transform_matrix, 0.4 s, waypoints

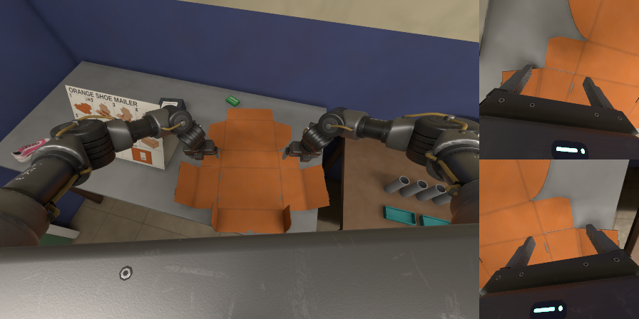R 532 -267 91, 21 4 -98, -7 -100 -6, 100. L 558 123 91, 19 -7 -98, -7 -100 6, 100. Base. Camera 117 -3 843, 48 -2 -87, -5 -100 0
right matrix: 0.976 -0.068 0.205 0.532 -0.078 -0.996 0.041 -0.267 0.202 -0.056 -0.978 0.091; gripper: 0.100
left matrix: 0.979 -0.068 0.194 0.558 -0.055 -0.996 -0.069 0.123 0.198 0.057 -0.979 0.091; gripper: 0.100
base: 0.000 0.000 0.000

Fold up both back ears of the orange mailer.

right matrix: 0.962 -0.065 0.263 0.549 -0.076 -0.997 0.030 -0.256 0.261 -0.049 -0.964 0.027
left matrix: 0.965 -0.072 0.251 0.574 -0.055 -0.996 -0.071 0.110 0.255 0.055 -0.965 0.028
